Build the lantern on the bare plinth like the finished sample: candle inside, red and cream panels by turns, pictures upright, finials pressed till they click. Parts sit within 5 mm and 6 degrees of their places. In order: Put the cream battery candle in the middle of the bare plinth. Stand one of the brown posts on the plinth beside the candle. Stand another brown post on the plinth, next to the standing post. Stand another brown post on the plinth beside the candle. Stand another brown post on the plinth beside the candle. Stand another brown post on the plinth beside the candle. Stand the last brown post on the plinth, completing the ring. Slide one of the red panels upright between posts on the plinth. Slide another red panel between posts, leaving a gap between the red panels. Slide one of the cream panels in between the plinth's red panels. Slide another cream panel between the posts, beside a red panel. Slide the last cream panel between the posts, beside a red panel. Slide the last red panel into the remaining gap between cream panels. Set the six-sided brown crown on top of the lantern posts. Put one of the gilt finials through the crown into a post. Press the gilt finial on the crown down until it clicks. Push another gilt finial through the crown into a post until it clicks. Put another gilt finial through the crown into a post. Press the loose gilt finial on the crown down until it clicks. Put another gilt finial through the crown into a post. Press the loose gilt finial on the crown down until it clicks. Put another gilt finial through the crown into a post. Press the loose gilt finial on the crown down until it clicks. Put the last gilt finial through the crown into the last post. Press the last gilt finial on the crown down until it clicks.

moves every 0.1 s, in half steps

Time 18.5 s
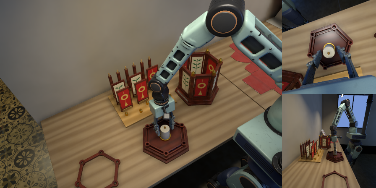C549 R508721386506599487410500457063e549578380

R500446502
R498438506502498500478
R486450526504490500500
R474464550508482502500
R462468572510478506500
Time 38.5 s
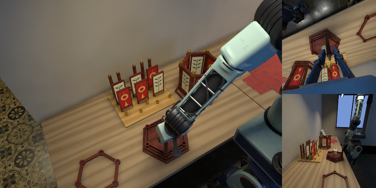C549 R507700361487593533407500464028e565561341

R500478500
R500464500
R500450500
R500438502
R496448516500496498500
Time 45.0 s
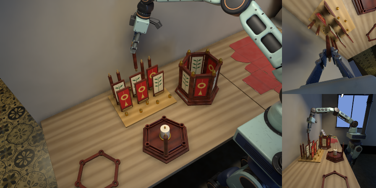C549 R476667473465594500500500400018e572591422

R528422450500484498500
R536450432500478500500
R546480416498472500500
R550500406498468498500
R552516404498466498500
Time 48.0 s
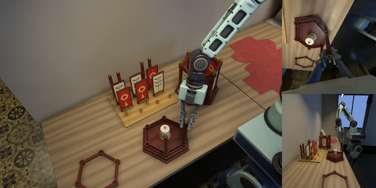C549 R529694373485594469591501459018e598564409

R500510498
R500510500
R500510500
R500512500
R500512500
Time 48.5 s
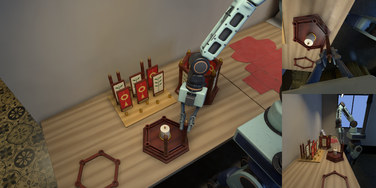C549 R529698373485594468591501459018e596566410

R500510500
R500510500
R500510500
R500510500
R500510500
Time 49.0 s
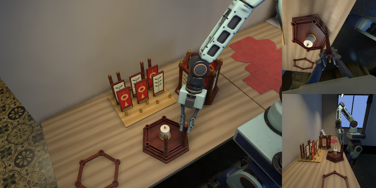C549 R529701373485594469591501459018e594567411

R500510500
R500500500
hold
hold
hold
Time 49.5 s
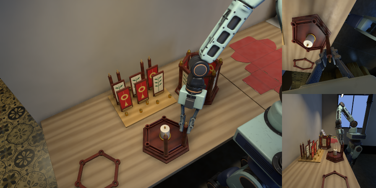C549 R529701373485594469591501459018e594567411

hold
hold
R500500500500500500510
hold
hold
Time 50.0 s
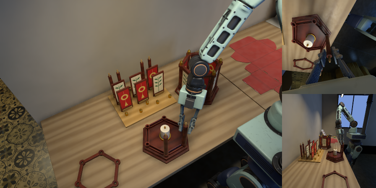C549 R529701373485594469591501459028e594567411

hold
hold
hold
hold
R500498502
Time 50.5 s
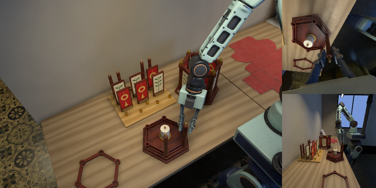C549 R529701373485594469591501459028e594567411

hold
R500494500
R500488500500500502513
R500478500
R500466498
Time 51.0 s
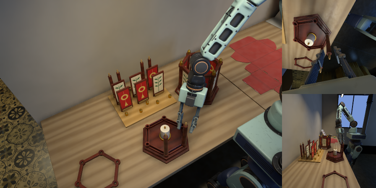C549 R529697373484594469591502459041e596566410

R500450498
R500438502
R494448518498504498500
R484466538498512498500
R472482564498518500500
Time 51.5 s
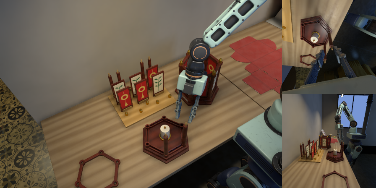C549 R527684377483594469589502455041e605561406

R466492582500524500500
R460496594500528500500
R460500596500528500500
R460502598500528500500
R460502598500528500500
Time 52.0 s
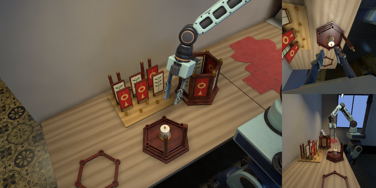C549 R516684405476593474574500432041e604566412

R458502600502530500500
R460502596502530500500
R458502598502530500500
R460502598502528500500
R460502596502528502500
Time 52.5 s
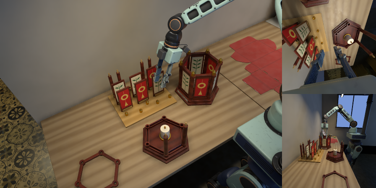C549 R505685432471594482553500415041e598573419

R458502598502530502500
R458502598500530500500
R458502598500530500500
R460502598502528502500
R460502598502528502500
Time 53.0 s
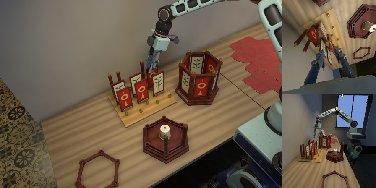C549 R494686459467594490528499404041e589583425

R460502600502530500500
R458502598502530500500
R462502588502526502500
R468504578502522502500
R478510554502516500500
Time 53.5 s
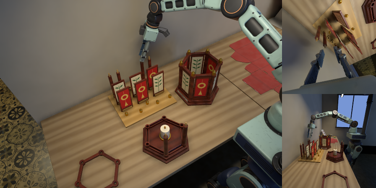C549 R485687483466594497504499400041e576599429

R486516528502510500500
R494512512
hold
hold
hold
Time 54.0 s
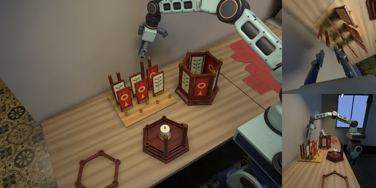C549 R484689485466594499501500400041e573603429

R498512498
R498526498
R498542500
R498552500
R500554500
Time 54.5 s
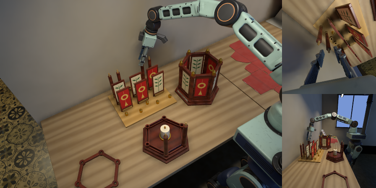C549 R483697485466594499501500400041e572607430

R500548500
R500538500
R498526500
R500512500
hold
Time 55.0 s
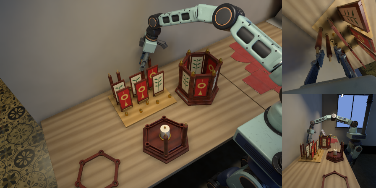C549 R483706485466594499502500400041e571612432

hold
R500500500500500500472
hold
hold
hold
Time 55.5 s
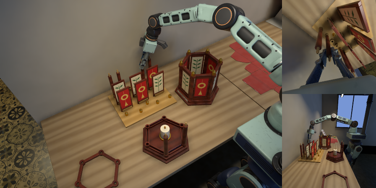C549 R483706485466594499502500400018e571611432

hold
hold
hold
R500500500500500500490
hold
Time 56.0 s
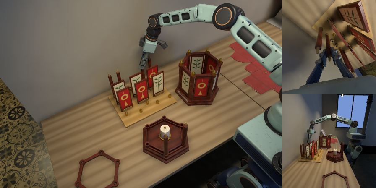C549 R483706485466594499502500400018e571611432

hold
hold
hold
R500484500
R500466498
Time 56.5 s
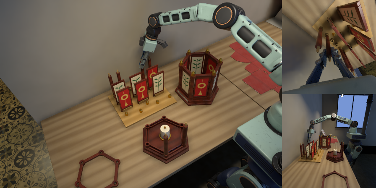C549 R483704485466594499501500400018e571611431

R502448498
R502438496
R506422490500498500500
R510406484500496500500e524446488
R512400480500496500500
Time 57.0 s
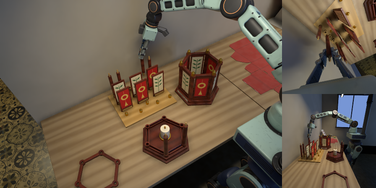C549 R485683482465594500503501400018e575599429

R512398480500494500500
R512398476498494500500
R516402470498494498500
R522418456500490498500
R530436440500486500500
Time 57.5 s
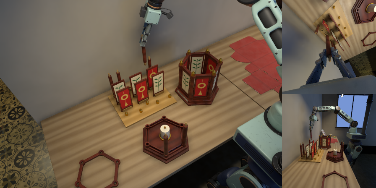C549 R489658473466594497510501401018e582583422

R540466426498482500500
R548490412498478500500
R550512408498478498500
R548522408498480498500
R546534414498480498500e546470478
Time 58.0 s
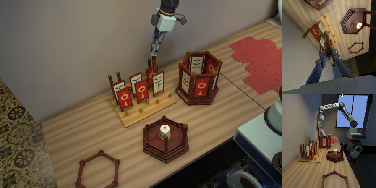C549 R502658449466594491529501404018e596567412

R546542414498480500500
R546546418498480500500
R544550418498480498500
R542552420498480498500
R544552420500480498500
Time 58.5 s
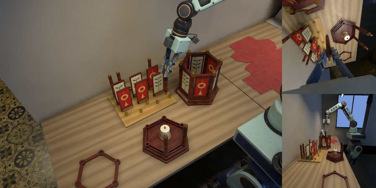C549 R514671427469594484546500411018e605562407

R546554418500480500500
R544552418498482500500
R544552422498482498500
R544552422500482498500
R540548428500482500500
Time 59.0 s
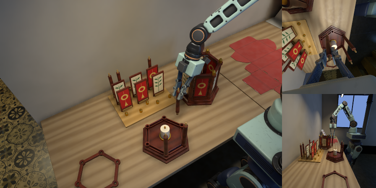C549 R526685405472594479561501420018e609560405

R534546438498484500500
R520540462
R508532484
R502518496500498498500
hold
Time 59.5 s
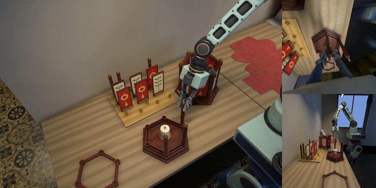C549 R530694397474594477565500424018e606562408

hold
hold
R500502500
R500506502
R500508504
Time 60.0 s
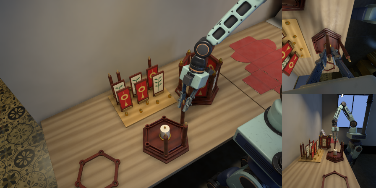C549 R530694398474594477566500424018e606562408

R498508502
R500508500
R500510500
R500510500
R500510500
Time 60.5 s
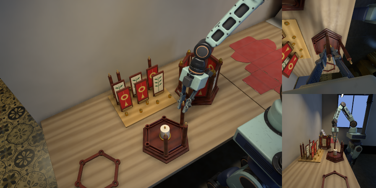C549 R530697398474594477566500424018e604563409

R500510500
R500510500
R500510500
R500510500
R500510500
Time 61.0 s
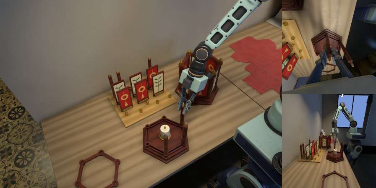C549 R530700398474594477566500424018e603565411

R500510500
R500506500
R500500500
hold
hold
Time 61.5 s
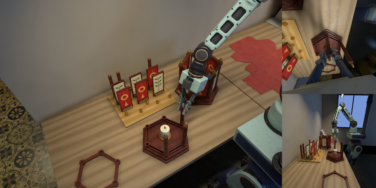C549 R529701398474594477566500424018e602565411

hold
hold
hold
R500500502500500500510
hold
